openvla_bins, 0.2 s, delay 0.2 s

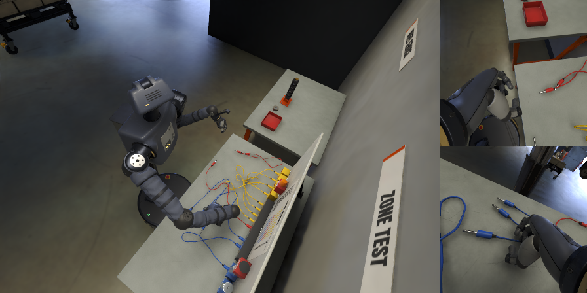R -66 441 1282, -27 70 67, -76 -57 30, 14, tips 17 26 106, 17 68 108, 6 43 74, -10 40 66, -22 39 59. L 33 -110 1511, 21 90 37, -29 42 -86, 14, tips 17 -27 107, 17 -67 108, 6 -44 74, -10 -40 66, -21 -39 59. Base. Camera 1311, 11 -56 -82

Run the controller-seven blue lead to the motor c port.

127 130 117 124 120 124 39 128 128 128 128 128 128 128 128 128 128 128 128 128 128 128 128 128 128 128 128 128 36 128 128 128 128 128 128 128 128 128 128 128 128 128 128 128 128 128 128
